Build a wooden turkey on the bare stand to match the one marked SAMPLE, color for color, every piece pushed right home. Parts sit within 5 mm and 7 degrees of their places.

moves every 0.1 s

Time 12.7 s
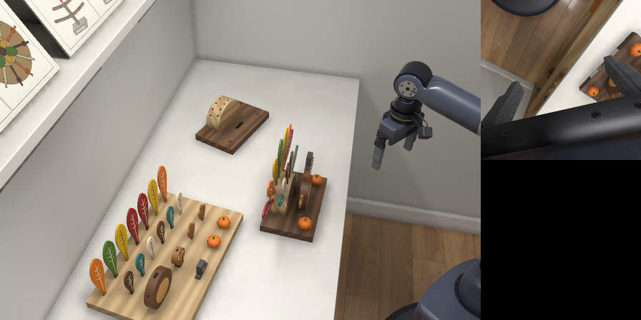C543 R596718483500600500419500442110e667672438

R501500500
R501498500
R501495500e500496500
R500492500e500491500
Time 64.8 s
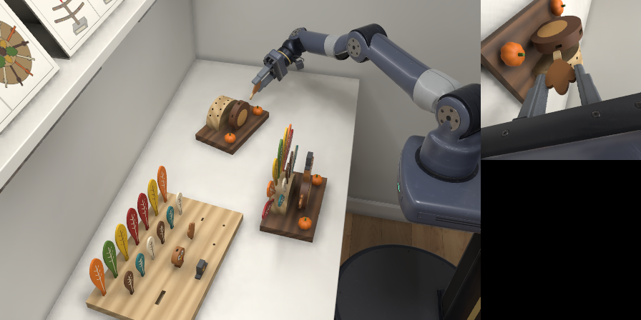C543 R514747607430545444474411462037e593686572

hold
hold
hold
R500498498
hold
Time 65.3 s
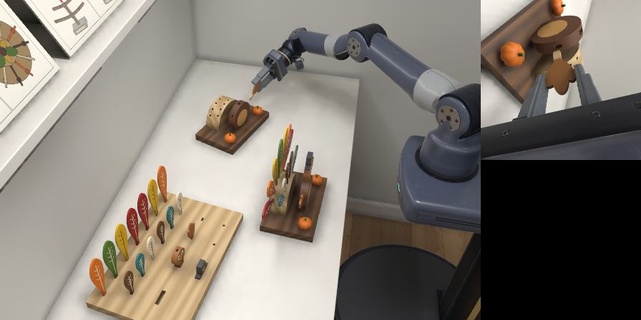C543 R514747607430545444474411462037e592686572

hold
hold
R497501496500502501500
R495502493500503502500
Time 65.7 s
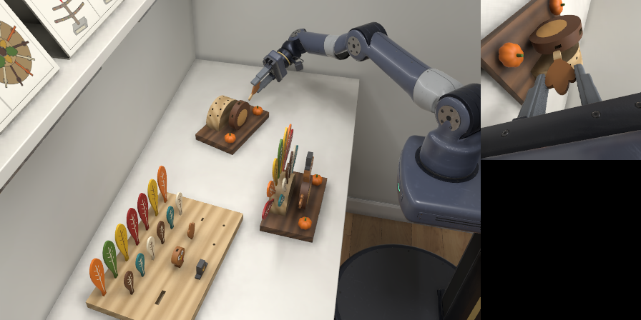C543 R513748606429544445474411462037e592685572

R495502492
R496502493500501500500
R496503493
R496503493
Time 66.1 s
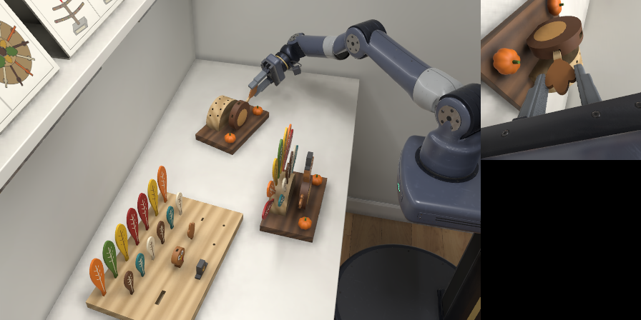C543 R511749603428544446474411463037e591682571

R498501495
hold
hold
hold
R499501496
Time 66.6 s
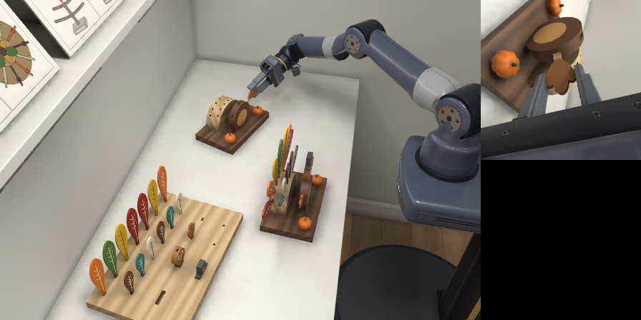C543 R510750602428544446474411463037e590682571

R496503493
R495504491
R496504492
hold
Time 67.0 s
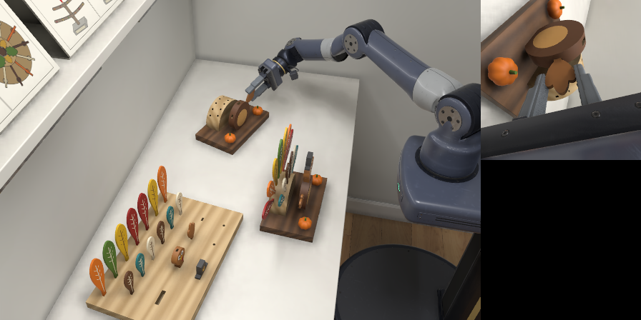C543 R508751600428544447474411463037e589681570

hold
hold
R500500498501500500513
hold
R500499499500500500500
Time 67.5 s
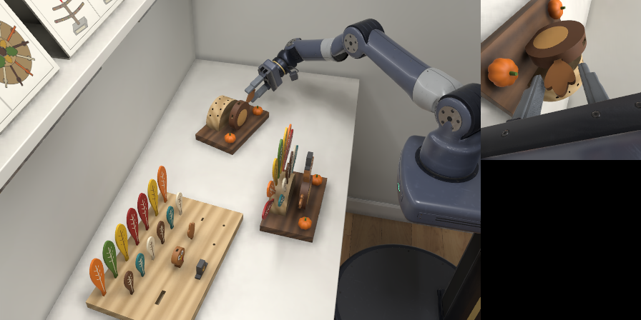C543 R508752599428544447474411462050e589681570

R502497502
R506494507
R511490513500500500510
R515483519501500500500
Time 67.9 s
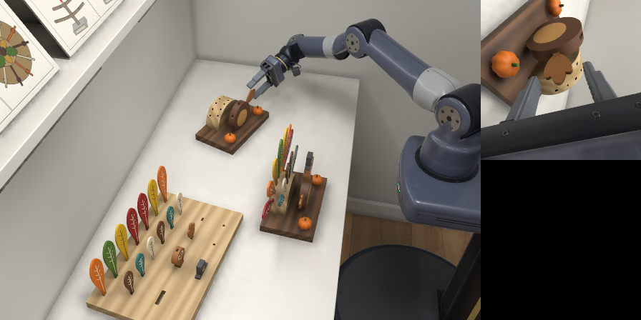C543 R511749603428544447474411463060e590681571

R516477519
R509467502504499499500
R500463481506499498500
R492467462508499497500
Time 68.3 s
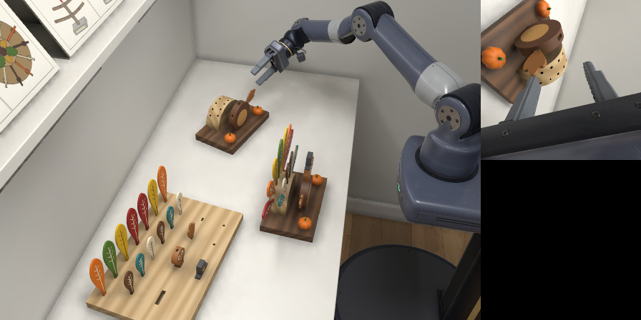C543 R513735602429548449472414457060e593667570

R488480453508499496500
R486488448508498496500
R485493448509498496500
R484495447510498496500
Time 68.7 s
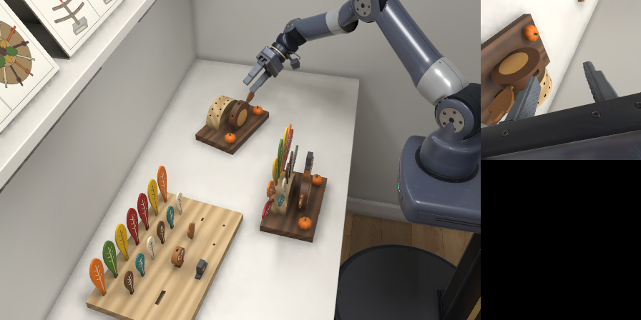C543 R507731583433558454469421447060e588646556

R484497447510498496500
R485500448510499496500
R484502448511499496500
R484502449511498496500
